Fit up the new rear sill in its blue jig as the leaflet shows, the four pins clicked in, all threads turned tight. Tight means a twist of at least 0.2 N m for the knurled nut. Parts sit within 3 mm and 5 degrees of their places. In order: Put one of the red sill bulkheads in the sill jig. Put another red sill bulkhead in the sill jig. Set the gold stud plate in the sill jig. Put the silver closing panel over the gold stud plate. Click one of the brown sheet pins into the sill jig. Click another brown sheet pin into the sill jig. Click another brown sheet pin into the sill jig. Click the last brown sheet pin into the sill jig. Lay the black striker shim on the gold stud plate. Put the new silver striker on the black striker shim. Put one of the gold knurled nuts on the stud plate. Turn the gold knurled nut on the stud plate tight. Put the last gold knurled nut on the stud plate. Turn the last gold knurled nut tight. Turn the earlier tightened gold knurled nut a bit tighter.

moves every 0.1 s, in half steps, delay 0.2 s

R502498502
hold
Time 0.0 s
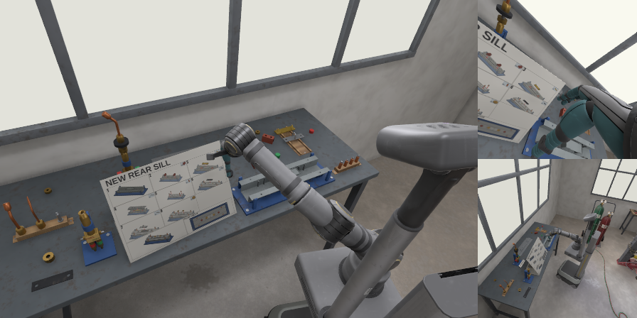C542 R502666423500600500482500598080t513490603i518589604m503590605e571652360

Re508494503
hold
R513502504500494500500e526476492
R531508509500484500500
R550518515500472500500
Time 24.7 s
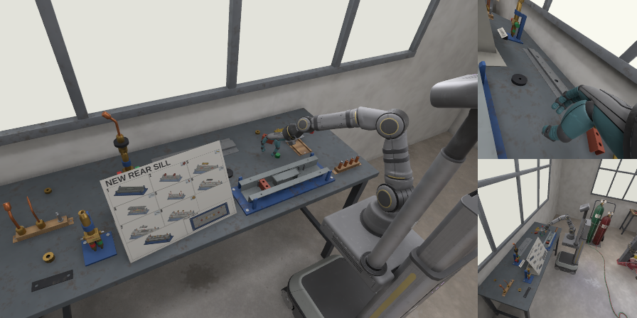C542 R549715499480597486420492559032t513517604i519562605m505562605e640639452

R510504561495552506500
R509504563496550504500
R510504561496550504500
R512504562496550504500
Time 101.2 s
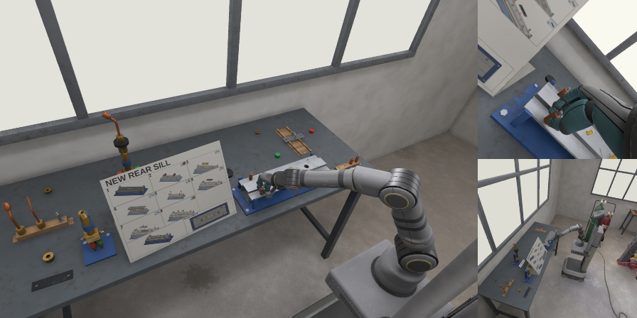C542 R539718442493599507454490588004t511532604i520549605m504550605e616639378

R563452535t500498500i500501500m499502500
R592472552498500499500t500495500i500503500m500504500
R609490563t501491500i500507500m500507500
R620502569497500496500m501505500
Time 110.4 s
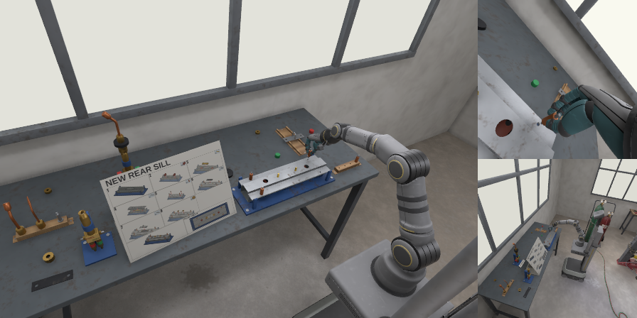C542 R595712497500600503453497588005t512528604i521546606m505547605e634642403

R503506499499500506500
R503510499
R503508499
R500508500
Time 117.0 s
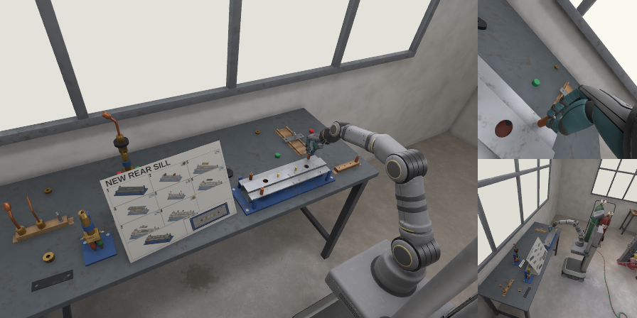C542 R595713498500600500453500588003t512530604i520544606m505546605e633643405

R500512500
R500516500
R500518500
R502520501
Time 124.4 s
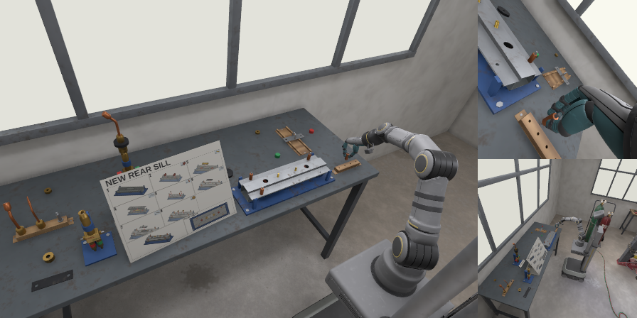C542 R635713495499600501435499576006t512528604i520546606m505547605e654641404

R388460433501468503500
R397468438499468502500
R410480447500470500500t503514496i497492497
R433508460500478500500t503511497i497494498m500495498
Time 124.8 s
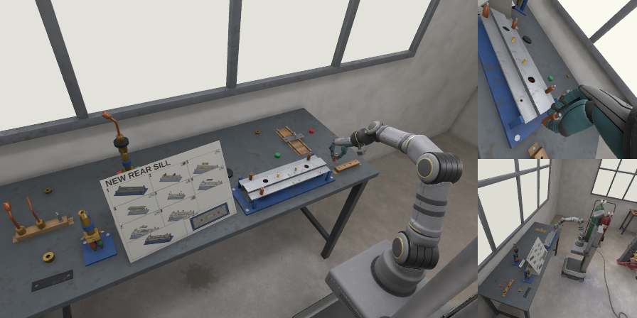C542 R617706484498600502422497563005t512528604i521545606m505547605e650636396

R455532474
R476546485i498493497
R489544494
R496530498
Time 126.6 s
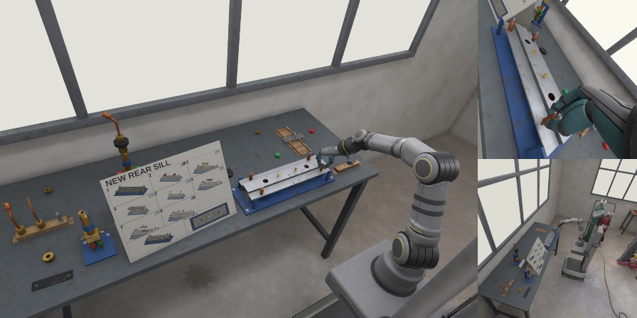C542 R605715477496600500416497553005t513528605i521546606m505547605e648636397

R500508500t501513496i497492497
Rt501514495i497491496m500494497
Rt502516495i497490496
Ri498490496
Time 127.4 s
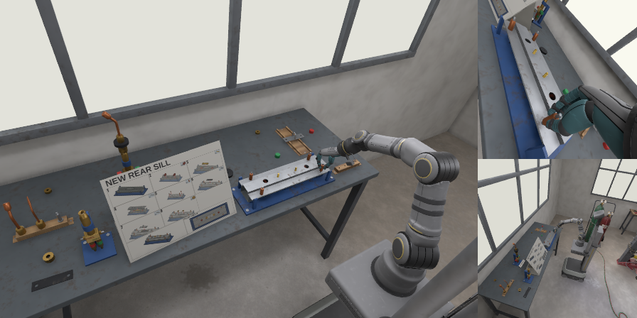C542 R605715477496600500416497553005t512528604i520545606m505547605e648637397

R502512501t504521491
R500514500i497487494
R500516500
R500514500
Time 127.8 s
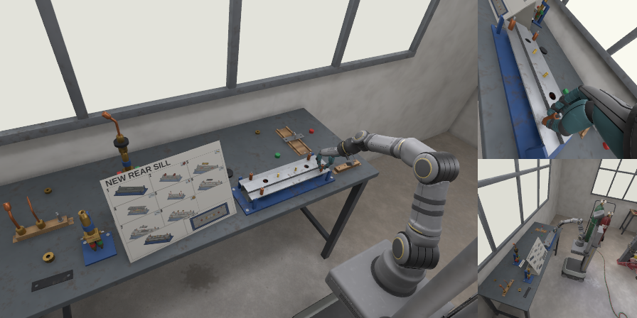C542 R605716477496600500416497553004t512529604i521544606m505547605e648637397

R500516500m499488494
R500516500
R500518500t504517493m499486493
R500520500
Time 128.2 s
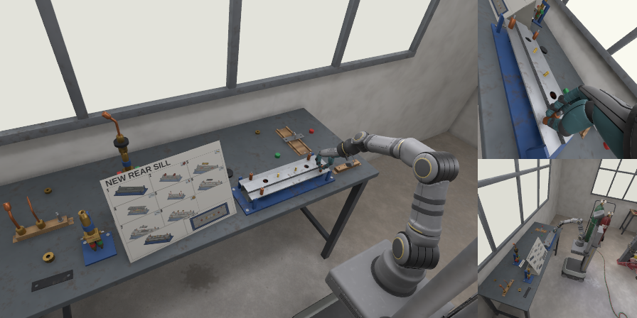C542 R605717478496600501416496554001t512532603i523541604m505549606e648637398

R503522499
R503524499
R503526499t503517493i495495497m499487494
R501528498
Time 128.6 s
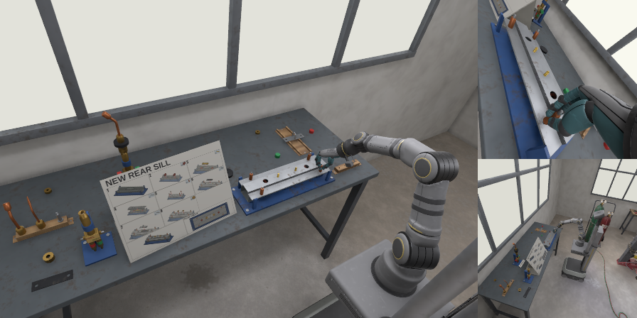C542 R605717478496600501416496553000t512532603i522540604m506550606e648637398

hold
hold
hold
hold
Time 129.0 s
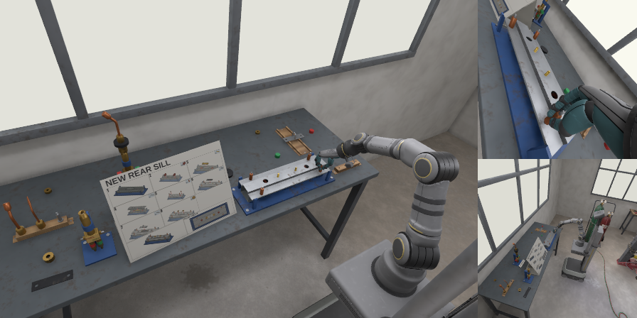C542 R605717477496600501416496553001t509533602i520542604m505552606e648637398

R502512501498500499500t503508497i499496498m500492497
R501500498t501500500i501500500m500499500
R500486500t500499500i500501500m500501500
R501474503497500496500t500498500i500502500m500501500
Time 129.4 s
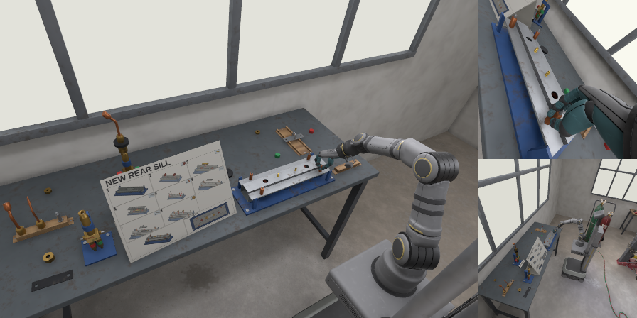C542 R605717477496600501416496553001t509533602i520542604m505552606e648637398

R502466505498500495500t500498500i500503500m500502499
R502466505499500493500t500497500i500504500m500501499
R501476503t502492501i500511501m500504499
Rt503492501i500511501
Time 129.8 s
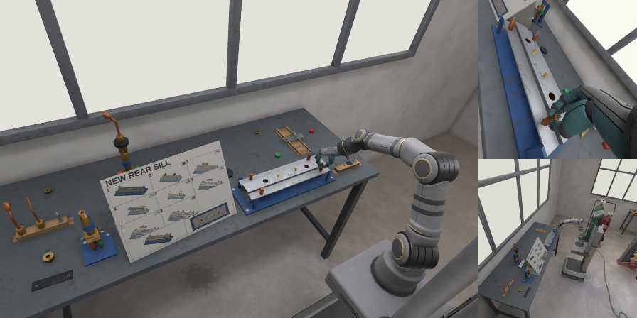C542 R605714477498600500416498554007t509530602i520544604m505555606e648637397

Rt503494501m500501499
Rt502497502
Rt501499501
Ri500501501
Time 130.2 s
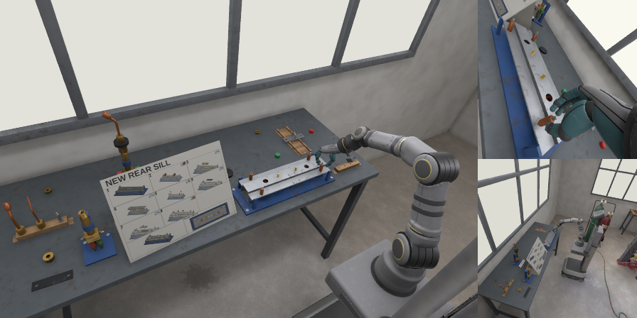C542 R605712478500600500415500553021t511523604i520555605m505557605e647636396

R500500504t501506500i500497500m500496500
R498502512498500499500t501505500i500496500
R497502514i500495500m501496500
R498502512t500504500i500496500m501496500
Rt500504500i500495500m500496500
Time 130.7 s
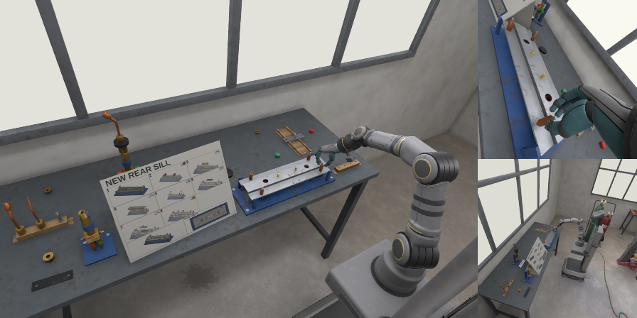C542 R605712479500600500416500553014t512526604i520553605m505554605e647636396

Ri500495500m500495500
Rt500504500i500495500m500495500
Rt500504500i499495500m500495500
Rt500504500i499495500m500495500
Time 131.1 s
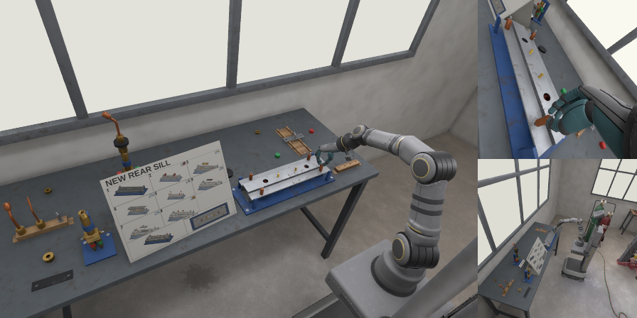C542 R605712480500600499415500553006t513530604i521548605m505549605e647637398

Rt500505500m500495500
Rt500502499i500498499m500499499
Rt501506497i499497498m500498498
Rt501508497i499496498m499497498
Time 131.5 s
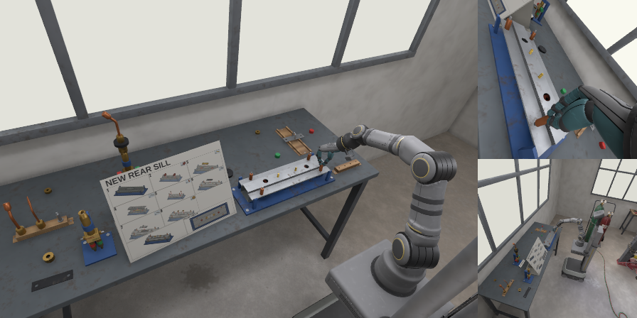C542 R605712480500600499415500553000t513532605i520544606m506545606e647637398

Rt501508497
hold
Ri499495498
Rt500503499i499496499m501500500
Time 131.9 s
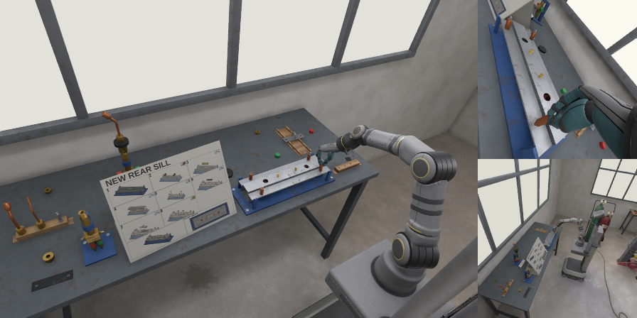C542 R605712480500600499415500553000t513534604i520544605m505543604e647637398

hold
R500500500i498496498
R501500498t500504499
R500500496
R501500494
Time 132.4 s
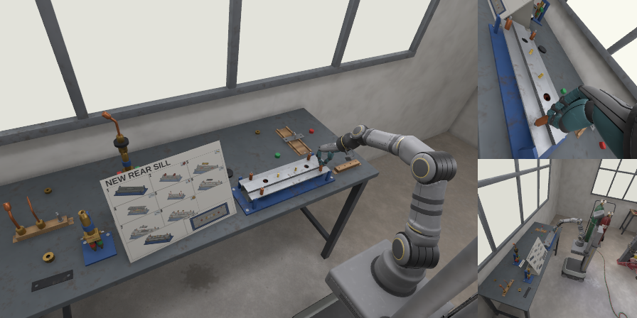C542 R605712480500600499415500553000t513534604i520544606m506543605e647637398

R501502494
R501502494
R501502494t501505499m499499500
R502506496t501506498
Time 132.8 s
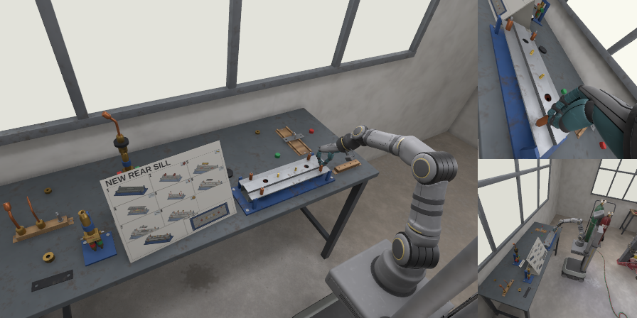C542 R605712479500600499415500553000t513534604i520545605m506543604e647637397

R501508498t501507497m499498499
R501512498
R500514500i499495498
R502516501
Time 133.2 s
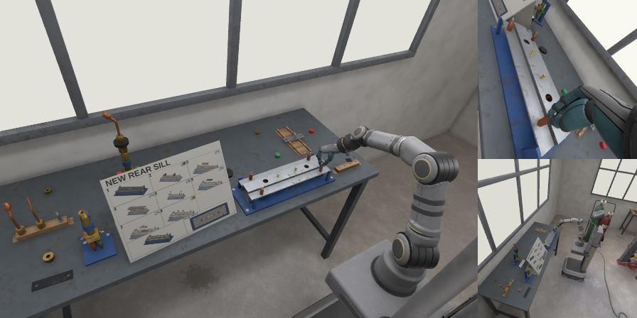C542 R605712478500600500415500553000t513535604i520545605m505543604e647636396

R502518501
R502520501
R502522501
R502524501
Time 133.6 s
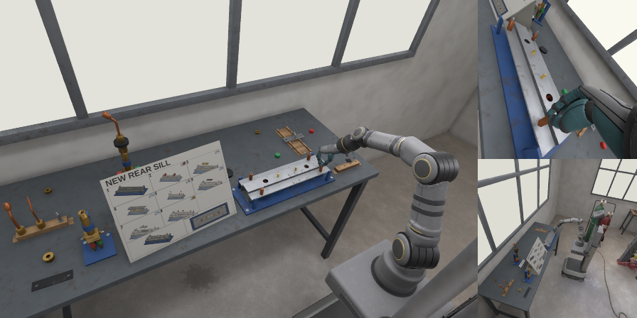C542 R605712478500600500415500553000t512535603i520545605m505541603e647636397

R500526500
R500528500
R500528500498500499500
hold
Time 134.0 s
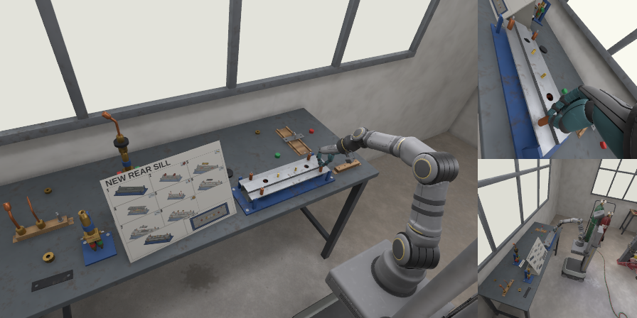C542 R605713478500600500416499554000t512535603i520545605m504541602e647636397

hold
hold
R500512500t501503499i500497499
R499498497t500501500i500501500m500500501
R495482493500500500500t500499500m500501500
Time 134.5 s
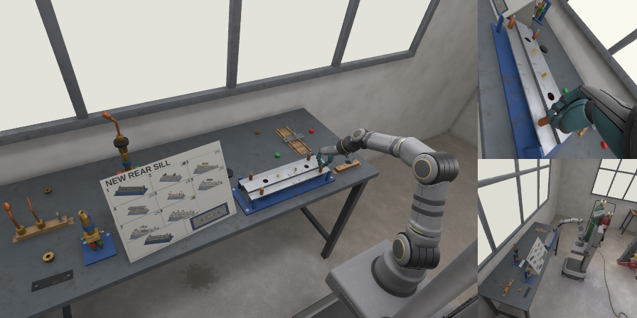C542 R605714478500600500416500554000t512535603i520545605m504541602e647637397

R486468484500502500500t500498500i500503500m500502500
R467470465500508500500t500498500i500503500m500503500
R445482440500516500500t500498500i500503500m500504500
R429500420500522500500t500491500i500510500m500511501
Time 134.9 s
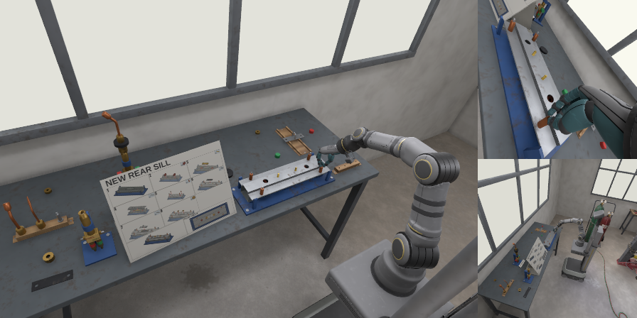C542 R604711476500600500416500554000t512533604i520546605m504542602e647636395

R418508406500524500500t500490501i500510500m500512502
R413512398499526502500m501511502
R411514398499526502500t500495501
R409514397500526500500
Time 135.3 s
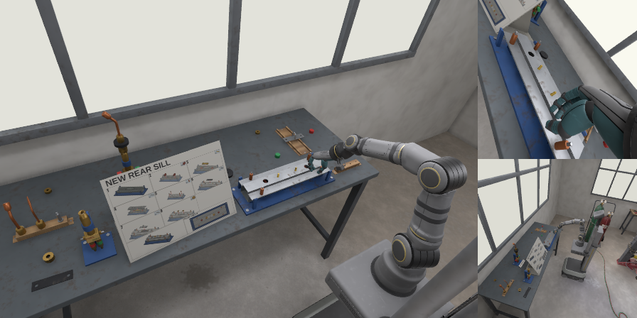C542 R593711464500600500423500563016t512525604i520555605m505553604e644632385

R409514397500524500500
R409514397500524500500
R409514397499526502500
R409514397499526502500m500501501
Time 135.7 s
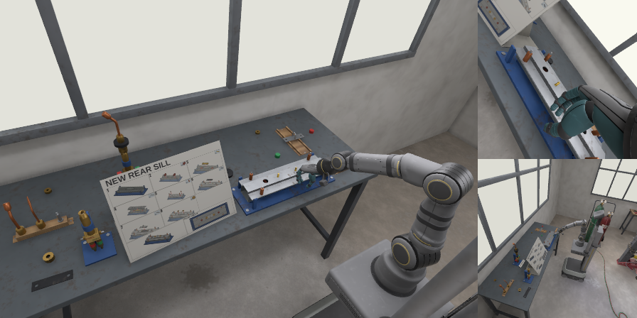C542 R579713447501600500432500573023t512522605i520557605m505557605e642630376

R409514398499526502500
R409514398499526502500
R409512401501526503500
R416512407501526503500
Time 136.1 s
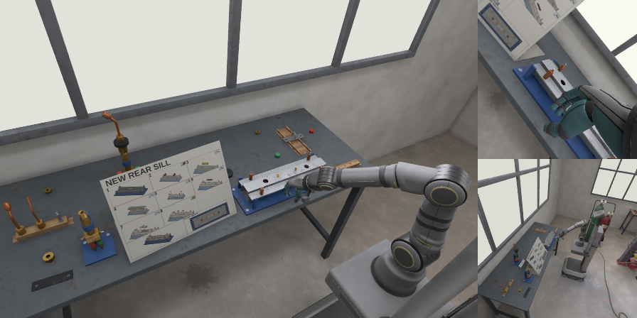C542 R564716430501600499442501582023t512522605i520557605m505558606e640630374

R424510413501524503500
R433510425499520502500
R446508436500516500500
R465506459500512500500
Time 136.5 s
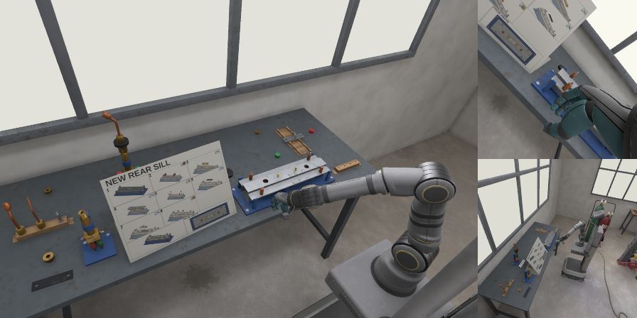C542 R551718415500600500454500589023t512522605i520557605m505558606e634632377

R482502477
hold
hold
R501500503
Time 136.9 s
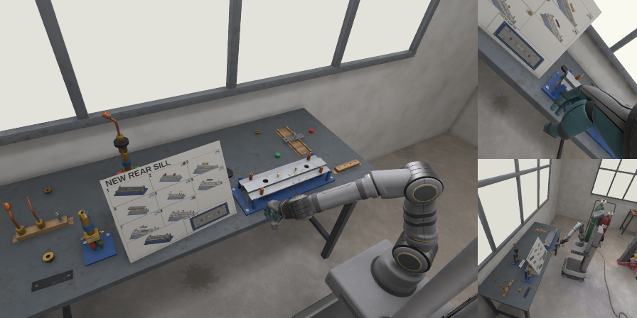C542 R545719408500600500460500592023t512522605i520557605m505558606e627634380

hold
Rt501499500i500502501m500499499
Rt500492501i499509502m499493495
Rt500481501i497520501m499484481
Rt500473500i494526499m499480467
Rt500475498i494523497m500487465
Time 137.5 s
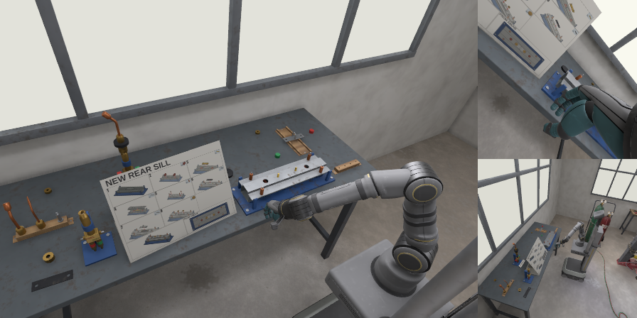C542 R545719408500600500460500592025t513520605i520560606m505556604e627634380

Rm500494477
Rt500492498m501499489
Rm501500495
hold
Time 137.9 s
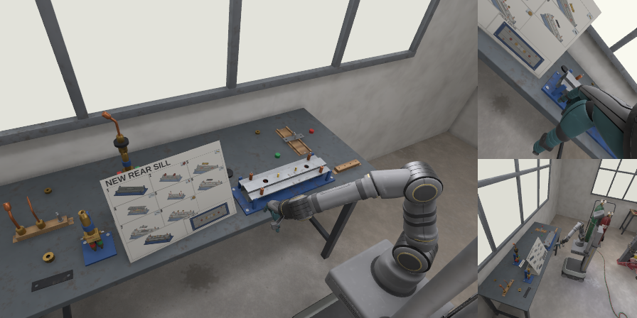C542 R545719408500600500460500592057t512493604i514588604m504537567e627634380

B500501500
B501506500
B502513500
B503521500
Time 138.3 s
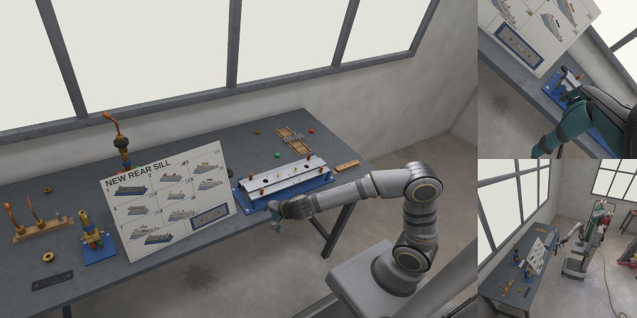C542 R545719408500600500460500592060t512490603i513589604m505537562e627634380

B504527500
B504534500
B505540500
B506546500
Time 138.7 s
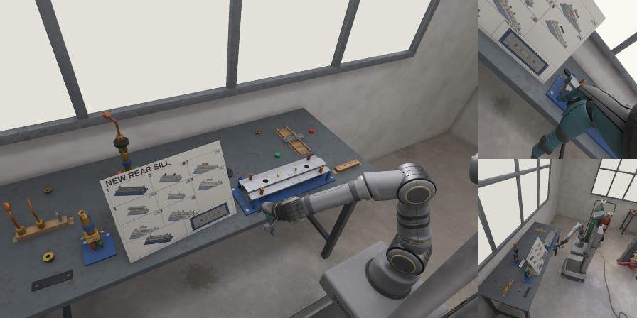C542 R538719406500600500460500592060t512490603i513589604m505537562e620634377

B507552500
B508557500
B509562500
B509565500
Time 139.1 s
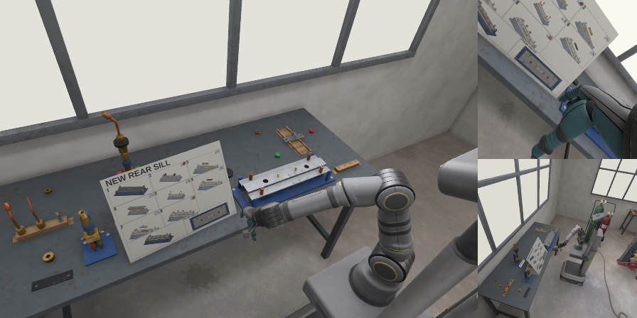C542 R521719399500600500460500592060t512490603i513589604m505537562e603634371

B509569500
B510572500
B510574500
B511576500
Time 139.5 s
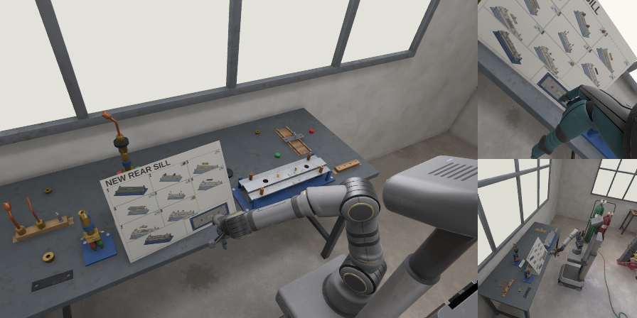C542 R496719390500600500460500592060t512490603i513589604m505537562e578634362

B510577500
B511577501
B510576500
B511576500
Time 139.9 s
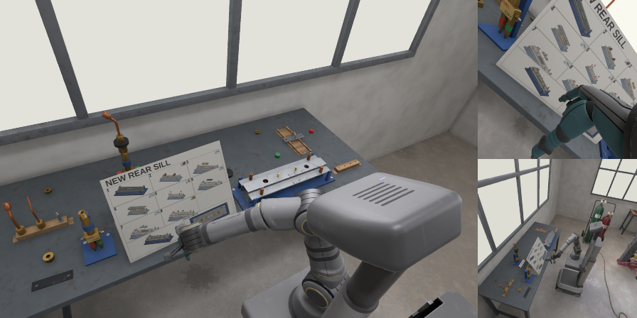C542 R467719379500600500460500592060t512490603i513589604m505537562e549634351

B510574500
B510571500
B509568500
B509565500
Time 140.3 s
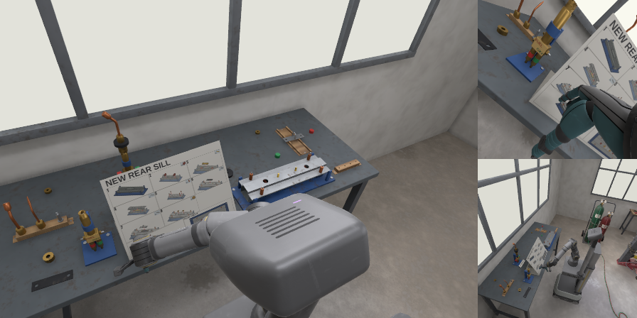C542 R437719368500600500460500592060t512490603i513589604m505537562e519634340

B508561500
B507556500
B507550500
B506544500
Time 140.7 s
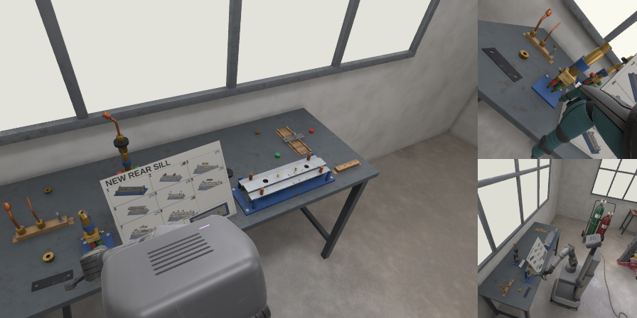C542 R412719359500600500460500592060t512490603i513589604m505537562e494634330

B506538500
B504532500
B503526500
B502519500
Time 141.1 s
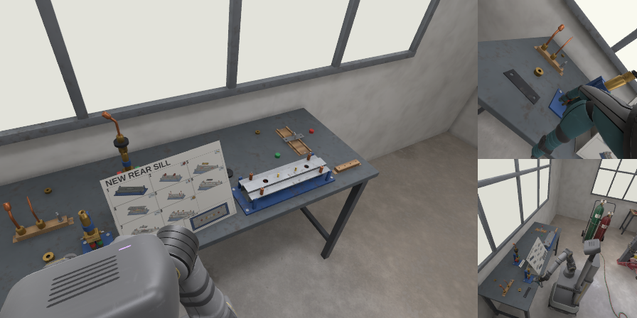C542 R394719352500600500460500592060t512490603i513589604m505537562e476634324

B502511500
hold
hold
hold
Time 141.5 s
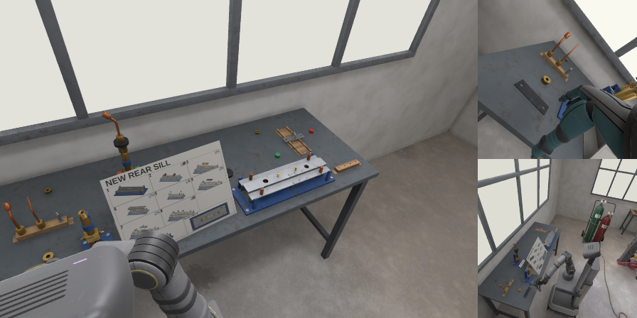C542 R386719349500600500460500592060t512490603i513589604m505537562e468634321

hold
R496502503i499500500
R482516513t500505501i499494501
R462530525t500509500i499489498
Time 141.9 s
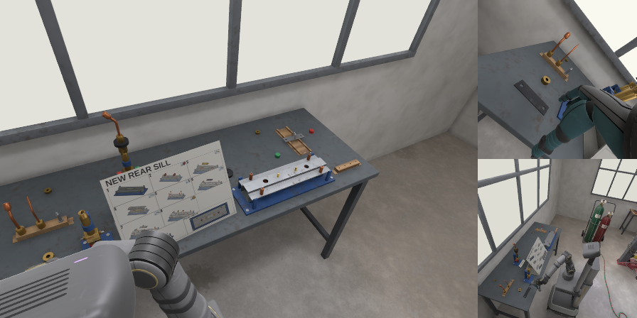C542 R386719349500600500460500592060t512490603i513589604m505537562e468634321

R446546535t500511495i500489495
R437552539t500513489i500488488
R440552537t500512487i500489488
R450546530t500509492i500496496
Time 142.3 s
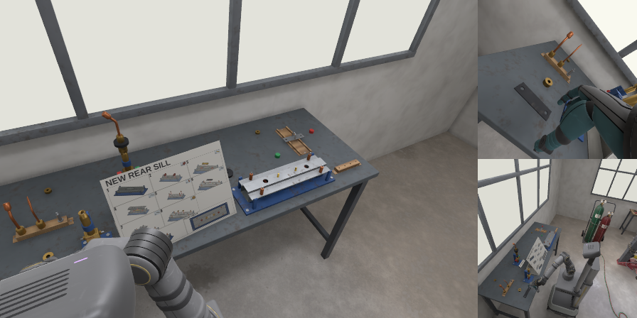C542 R381722352500600500460500592046t512498604i512578603m505537562e463637325

R467540521t500503499i500498499m500500499
R482534513t500499499i500500498m499500500
R492524507t500499500i500501500
Rt500502499i500499500m500500499
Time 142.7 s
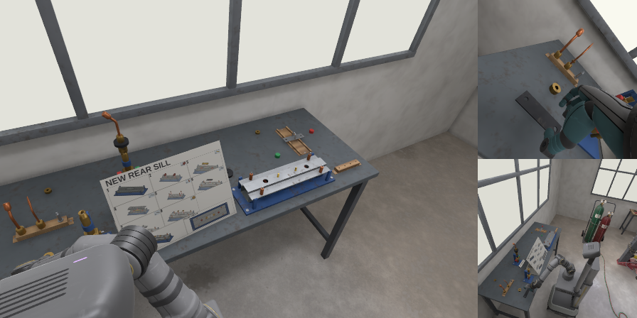C542 R373730357501600500460500592030t513510593i513570594m505537562e454644330

Rt500501499i500501500m500500501
Rt500502499i500498498m501500500
Rt500503499i501496498m500500497
Rm500500497
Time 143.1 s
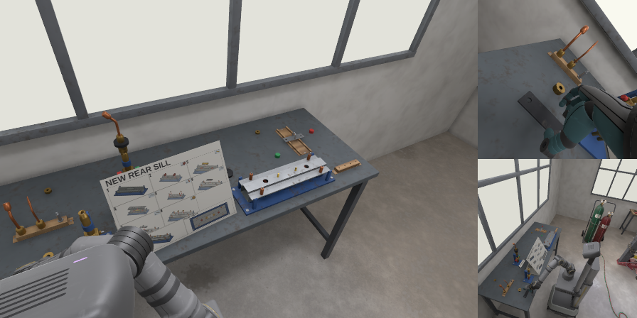C542 R371733358500600500460500592030t513510592i513569593m505537562e452646331

Rt500498500i500499500m500500501
Rt500499499i500501500
R502496501
hold
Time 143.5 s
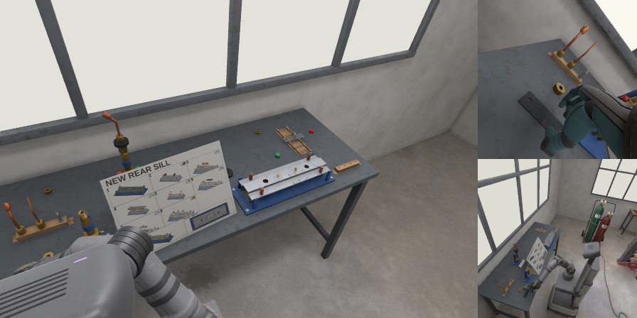C542 R372733358500600500460500592027t513512592i513566591m505537561e452646331

hold
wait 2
R501502503
R499504502
R498508504
